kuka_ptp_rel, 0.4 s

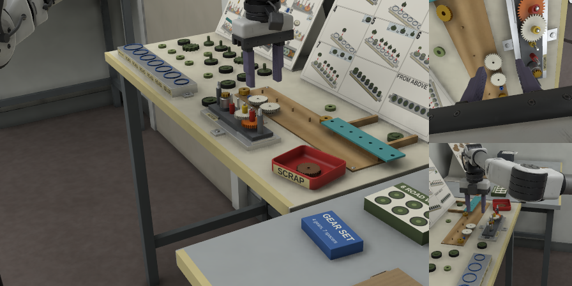R joints -60 99 88 100 81 90 34, 745 86 87, 0 -1 -100, -96 -28 1, 50. Torso joints 567. Camera 479 -1053 508, 13 89 -43, 98 -17 -6

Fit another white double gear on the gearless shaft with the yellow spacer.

PTP_REL {A1 0.38, A2 -2.62, A3 3.13, A4 -2.66, A5 2.98, A6 -2.38, A7 2.60}
